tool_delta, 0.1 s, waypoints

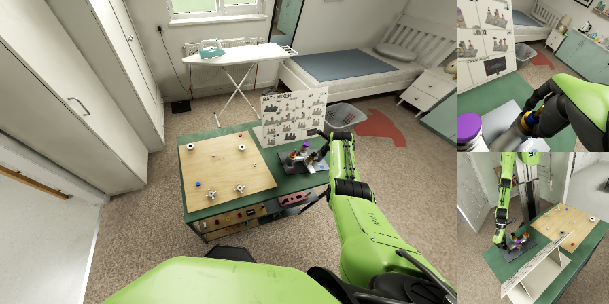R 512 649 500, -7 99 10, 82 0 57, 6, tips -1 31 124, 28 58 126, 7 45 69, -10 41 62. Base. Camera 734, 0 80 61, 100 0 0

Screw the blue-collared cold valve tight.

R500500500500500500494t510512499i495489496m500500499r500501499 B500500499
